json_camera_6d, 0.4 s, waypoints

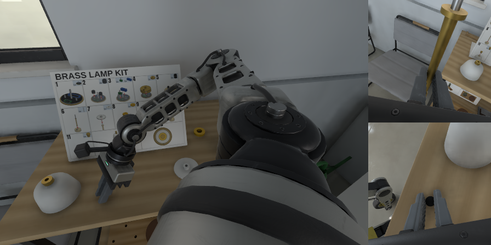R -223 197 423, -45 87 20, -64 -47 61, 15. L -441 234 65, -45 -15 88, 87 -31 39, 11. Base. Head -65 38. Camera 1243, 0 -79 -62
{"right": {"position": [-0.223, 0.197, 0.423], "rotation": [-0.621, -0.148, -0.770, -0.640, -0.471, 0.607], "gripper": 0.015}, "left": {"position": [-0.441, 0.234, 0.065], "rotation": [-0.209, -0.939, -0.273, 0.866, -0.308, 0.394], "gripper": 0.011}, "base": [0.000, 0.000, 0.000], "head": [-1.134, 0.662]}

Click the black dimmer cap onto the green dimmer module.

{"right": {"position": [-0.262, 0.129, 0.346], "rotation": [-0.779, -0.332, -0.532, -0.266, -0.593, 0.760], "gripper": 0.008}, "left": {"position": [-0.441, 0.233, 0.064], "rotation": [-0.209, -0.939, -0.274, 0.866, -0.307, 0.394], "gripper": 0.000}, "base": [0.000, 0.000, 0.000], "head": [-1.133, 0.662]}
